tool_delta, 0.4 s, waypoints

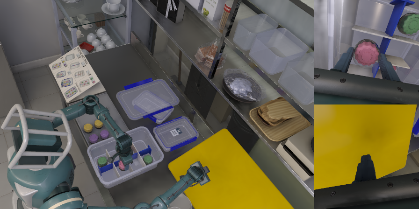R 404 1356 711, 45 76 46, -48 -22 85, 0. L -23 1395 759, 1 100 0, -50 1 87, 57. Base. Camera 1508, 9 76 65, 99 -11 0

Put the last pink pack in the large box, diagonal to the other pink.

R500500500501500502500 L499502523498500499490 B500500500
